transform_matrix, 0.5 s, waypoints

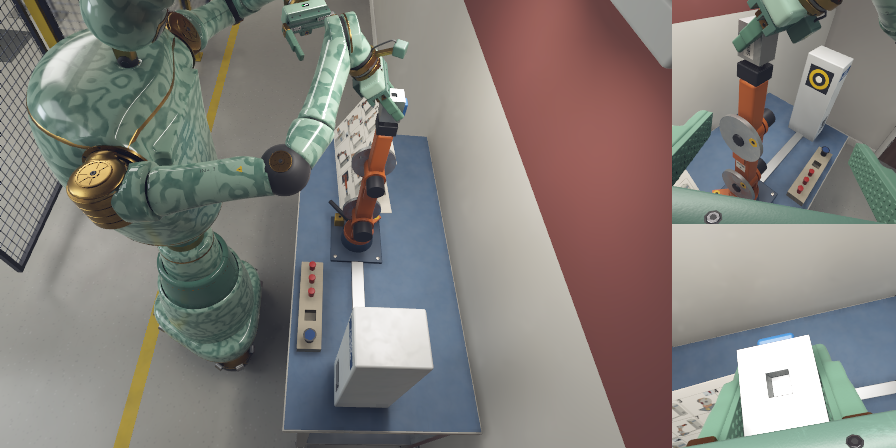R 579 43 579, 67 0 -74, 0 -100 0, 44. L 405 214 601, 47 -82 -33, -87 -49 -4, 110. Base. Camera 388 -676 1147, 8 56 -82, 100 0 9
right matrix: 0.742 -0.005 0.670 0.579 -0.007 -1.000 0.001 0.043 0.670 -0.005 -0.742 0.579; gripper: 0.044
left matrix: 0.133 -0.872 0.471 0.405 -0.309 -0.488 -0.816 0.214 0.942 -0.037 -0.335 0.601; gripper: 0.110
base: 0.000 0.000 0.000

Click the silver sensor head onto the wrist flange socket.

right matrix: 0.743 -0.005 0.669 0.579 -0.008 -1.000 0.002 0.043 0.669 -0.006 -0.743 0.563; gripper: 0.024
left matrix: 0.133 -0.872 0.471 0.405 -0.309 -0.488 -0.816 0.214 0.942 -0.037 -0.334 0.601
